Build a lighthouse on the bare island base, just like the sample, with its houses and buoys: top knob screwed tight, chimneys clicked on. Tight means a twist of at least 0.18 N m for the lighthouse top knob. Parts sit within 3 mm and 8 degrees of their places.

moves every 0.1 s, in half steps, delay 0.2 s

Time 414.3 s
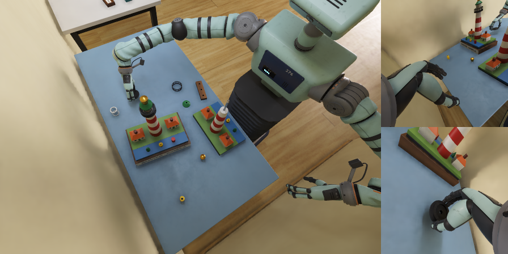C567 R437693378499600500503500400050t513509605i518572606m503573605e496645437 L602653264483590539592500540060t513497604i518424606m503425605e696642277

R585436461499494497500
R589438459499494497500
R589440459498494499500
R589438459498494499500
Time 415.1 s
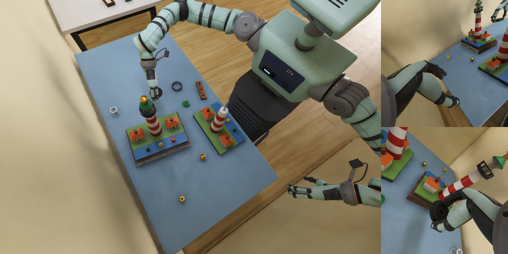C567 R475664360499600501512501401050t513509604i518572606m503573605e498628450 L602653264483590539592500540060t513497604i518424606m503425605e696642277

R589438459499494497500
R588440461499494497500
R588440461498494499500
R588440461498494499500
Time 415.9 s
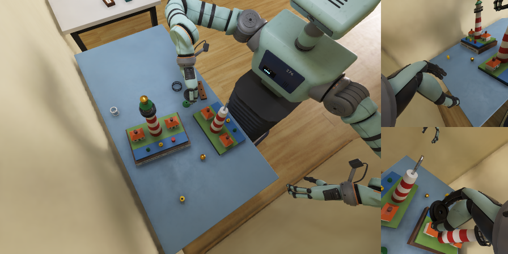C567 R511640343499600500519500402050t513509604i518572606m503573605e494619435 L602653264483590539592500540060t513497604i518424606m503425605e696642277

R584452466
R575468472500496500500
R555492484
R533514498498498499500
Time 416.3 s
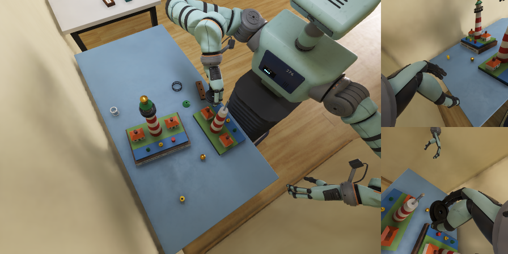C567 R530629334499600500523500403050t513509604i518572606m503573606e494611421 L603653264483590539592500540060t513497604i518424606m503425605e696642277

R514512505
R504502505
hold
hold
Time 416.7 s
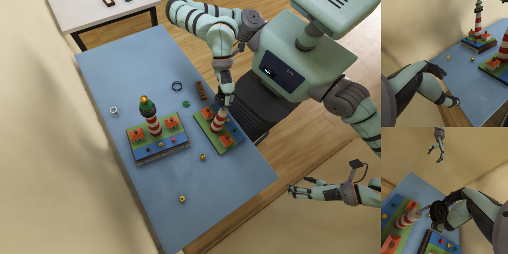C567 R536631333499600500524500403050t513509604i518572606m503573606e495610416 L602653264483590539592500540060t513497604i518424606m503425605e696642277

hold
hold
hold
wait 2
R498498506
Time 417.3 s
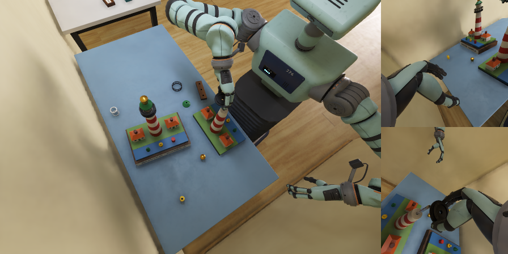C567 R536631333500600500524500403050t513509604i518572606m503573606e495610416 L603653264482590539592500540060t513497604i518424606m503425605e696642277

hold
R499498504
hold
hold
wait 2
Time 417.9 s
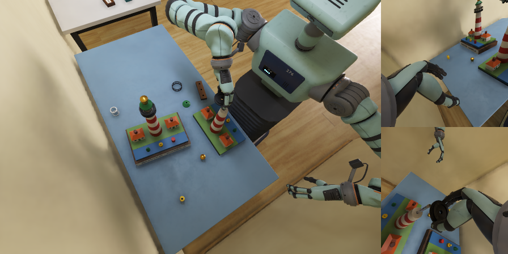C567 R536631333500600500524500403050t513509604i518572606m503573606e494610416 L603653264482590539592500540060t513497604i518424606m503425605e696642277

hold
R515498506
R532500507499500502500
R534502507498500503500
R527504507
R514504505
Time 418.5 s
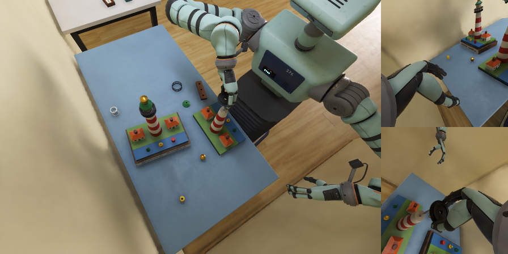C567 R540632334499600499524499403050t513509604i518572606m503573606e495609415 L603653264482590539592500540060t513497604i518424606m503425605e696642277

R505504503
R501508503
R501510503
hold
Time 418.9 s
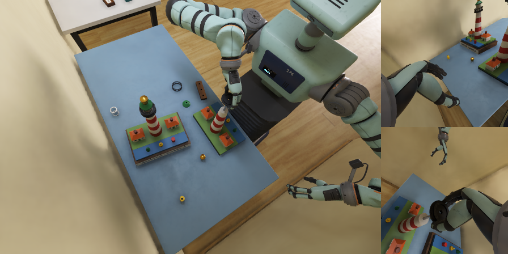C567 R543633334498600499524499403050t513509604i518572606m503573606e495609414 L603653264482590539592500540060t513497604i518424606m503425605e696642277

hold
hold
R499506504
R499514504
R501518503
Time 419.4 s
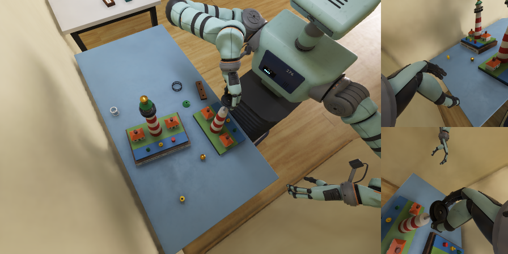C567 R543635334498600499524499403050t513509604i518572606m503573606e495610414 L603653264482590539592500540060t513497604i518424606m503425605e696642277

R501522503
R501536503
R501548503499500502500
R501544503
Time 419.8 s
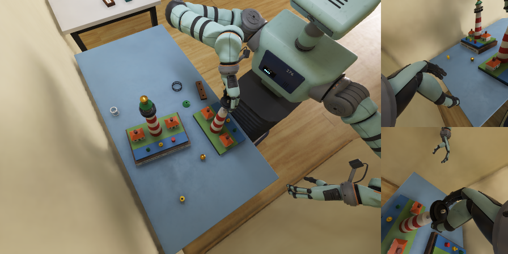C567 R543639334498600499524499403050t513509604i518572606m503573606e494612414 L603653264482590540592500540060t513497604i518424606m503425605e696642277

R501534503
R501526503
R501516503
R501506503
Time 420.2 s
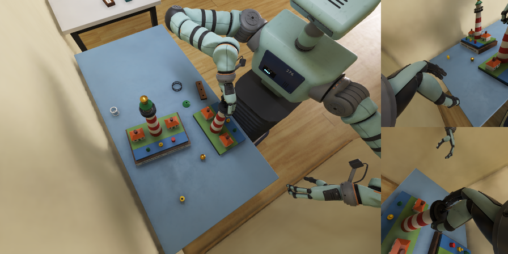C567 R543649334497600498524499403050t513509604i518572606m503573606e493618415 L603653264482590539592500540060t513497604i518424606m503425605e696642277

hold
hold
hold
R501496503t500504500i499498500m500498500
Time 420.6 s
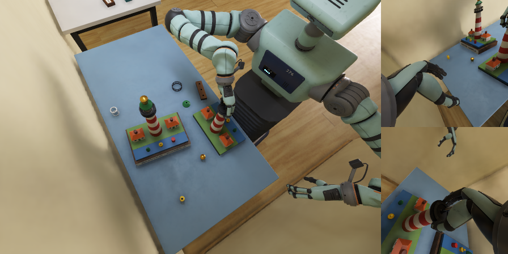C567 R543652334498600498524499403050t513509604i518572606m503573606e493620415 L603653264482590539592500540060t513497604i518424606m503425605e696642277

R501494503t501500500i500499500m500499500
Rt500499500i500501500m500501500
Rt500498500i500502500m500502500
Rt500498500i500503500m500503500
Rt500497500i500503500m500503500
Rt500490500i500509500m500508500
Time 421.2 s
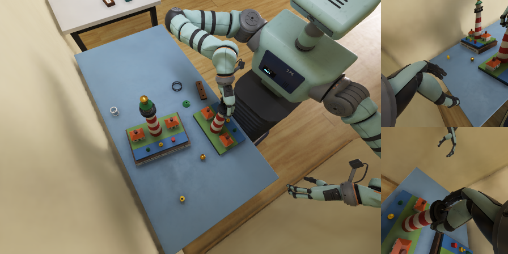C567 R543651334498600498524499403053t513508604i518573606m503574606e493620415 L603653264482590539592500540060t513497604i518424606m503425605e696642277

R498496503i500507500m500506500 L498498503
R484486499 L487506498502500501500
R466478496 L475514490502498501500i500501500
R448478505501506496500 L469518486
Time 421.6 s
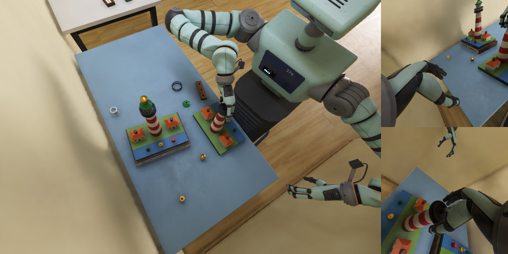C567 R543651334498600498524499403069t513500605i518581606m503581606e493620415 L602653264482590540592500540060t513497604i518424606m503425605e696642277

R438482520501514491500t500501500i500499499m500499499 L465518488500498500500t500499500m500501500
R437494539504522488500t500504501i500499500m500500499 L465516488500498500500t500496500
R438506554503528485500t500508501i500497501m500498500 L465516488500496500500t500492500i500503500m500503500e469510481
R438512562500530483500t500501500i500499500m500499500 L464516489t500499500i500499500m500501500
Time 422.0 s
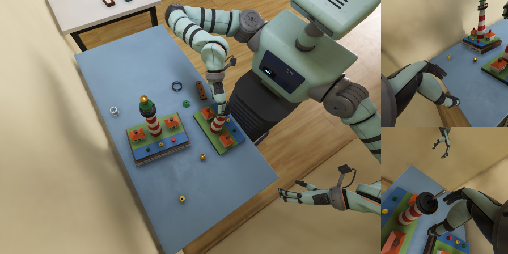C567 R531647336502600499517499401070t513498605i518581605m503581605e493619426 L594658260482589541591500541059t513496604i518425606m503425605e690641272

R438514562501532481500t500503500i500496500m500498500 L464516489499498502500t500502500i500500499
R440514563501532481500t500496499i500501499m501500500 L464516489497496501500
R441514561498530482500t500502500i500501500m500498500 L464518489i500501500
R441514561498530482500t500499499i500500499 L462518491497496501500
